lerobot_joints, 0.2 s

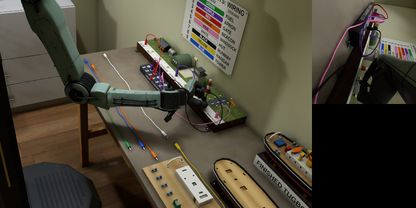R joints 37 15 86 66 -66 -139, 697 -223 69, 87 -23 -43, 30 95 9, 0, tips 23 43 128, 25 67 131, 8 54 76, -13 52 68. Torso joints 614. Base. Camera -91 -1141 916, 41 69 -60, 89 -44 10
{"j1.pos": 36.8, "j2.pos": 15.3, "j3.pos": 85.7, "j4.pos": 65.8, "j5.pos": -66.2, "j6.pos": -139.1, "grip.pos": 0, "thumb_x.pos": 23.5, "thumb_y.pos": 43.3, "thumb_z.pos": 128.1, "index_x.pos": 24.6, "index_y.pos": 66.9, "index_z.pos": 130.8, "middle_x.pos": 8.2, "middle_y.pos": 54.1, "middle_z.pos": 75.5, "ring_x.pos": -13.4, "ring_y.pos": 51.5, "ring_z.pos": 67.5, "t1.pos": 613.6, "forward.pos": 0.0, "left.pos": 0.0, "turn_left.pos": 0.0}

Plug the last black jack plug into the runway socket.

{"j1.pos": 36.9, "j2.pos": 15.3, "j3.pos": 85.3, "j4.pos": 65.5, "j5.pos": -66.3, "j6.pos": -139.2, "grip.pos": 0, "thumb_x.pos": 26.2, "thumb_y.pos": 57.3, "thumb_z.pos": 121.3, "index_x.pos": 28.9, "index_y.pos": 50.5, "index_z.pos": 119.5, "middle_x.pos": 8.2, "middle_y.pos": 54.2, "middle_z.pos": 75.5, "ring_x.pos": -13.3, "ring_y.pos": 51.6, "ring_z.pos": 67.5, "t1.pos": 613.2, "forward.pos": 0.0, "left.pos": 0.0, "turn_left.pos": 0.0}
